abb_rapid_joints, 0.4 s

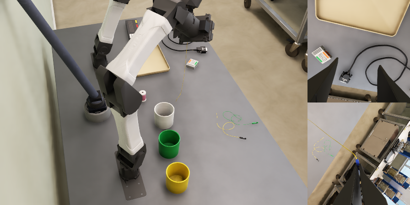R joints 32 -5 63 77 95 66, 332 -101 361, 64 30 -70, 36 70 62, 4. L joints 0 23 76 79 89 1, 398 293 124, 3 -2 -100, -1 100 -2, 75. Camera -31 -917 977, 19 67 -72, 96 -27 0
T_ROB_R: MoveAbsJ [31.9,-4.9,63.1,76.8,95.0,65.9], vmax, fine, tool0;
T_ROB_R: g_MoveTo 4.1;
T_ROB_L: MoveAbsJ [0.4,23.0,75.8,79.5,88.8,1.1], vmax, fine, tool0;
T_ROB_L: g_MoveTo 75.0;

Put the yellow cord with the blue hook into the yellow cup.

T_ROB_R: MoveAbsJ [20.6,-19.6,70.6,78.7,94.8,56.7], vmax, fine, tool0;
T_ROB_R: g_MoveTo 0.0;
